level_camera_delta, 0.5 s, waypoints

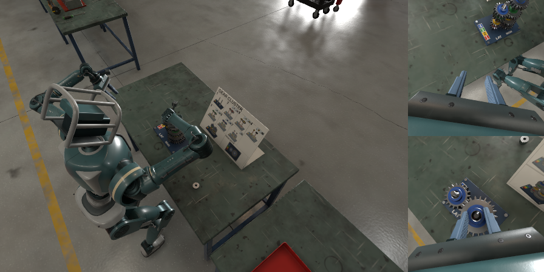R -181 1047 886, 0 87 50, 100 -1 1, 34. L -551 974 1047, 49 87 -5, -8 -1 -100, 43. Base. Camera 1213, -1 80 60, 100 1 0

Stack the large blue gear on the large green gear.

R499519499500500500466 L500500500 B500500500
